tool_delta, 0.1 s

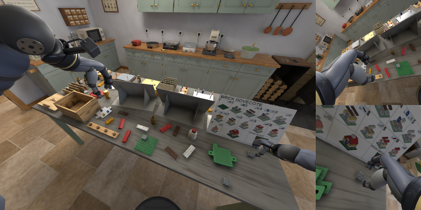R 598 645 279, 0 100 0, 50 0 87, 42, tips 15 18 124, 23 75 125, 6 75 125, -10 40 66, -21 39 60. L -203 228 327, 0 100 0, -15 0 -99, 43, tips 15 -18 125, 24 -76 125, 6 -76 126, -10 -40 67, -21 -39 59. Base. Head 0 43. Camera 710, 0 68 73, 100 0 0

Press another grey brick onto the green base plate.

R500500524500500500501t500500500i500500500m500500500r500500501l499500500 L500499500500500500501t500500500i500501500m500501500r500501499l500500500 B500500500 E501500
